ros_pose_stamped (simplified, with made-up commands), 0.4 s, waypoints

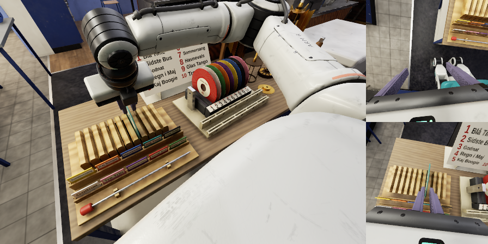R 491 -142 989, 46 -8 -88, -15 -99 0, 16. L 270 280 1062, 0 0 -100, 12 -99 0, 128. Base. Head -41 49. Camera 130 -51 1301, 50 -43 -75, -65 -76 0
right_pose: {position: {x: 0.4910, y: -0.1422, z: 0.9885}, orientation: {x: 0.967, y: -0.074, z: 0.241, w: 0.021}}
right_gripper: {position: 0.0157}
left_pose: {position: {x: 0.2704, y: 0.2798, z: 1.0620}, orientation: {x: -0.998, y: -0.059, z: 0.000, w: 0.001}}
left_gripper: {position: 0.1280}
base: {forward: 0.0000, left: 0.0000, turn_left: 0.000}
head: {pan: -0.709, tilt: 0.848}

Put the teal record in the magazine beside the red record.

right_pose: {position: {x: 0.5154, y: -0.1460, z: 0.9464}, orientation: {x: 0.967, y: -0.075, z: 0.244, w: 0.018}}
left_pose: {position: {x: 0.2701, y: 0.2800, z: 1.0621}, orientation: {x: -0.998, y: -0.059, z: 0.000, w: 0.001}}
head: {pan: -0.709, tilt: 0.846}
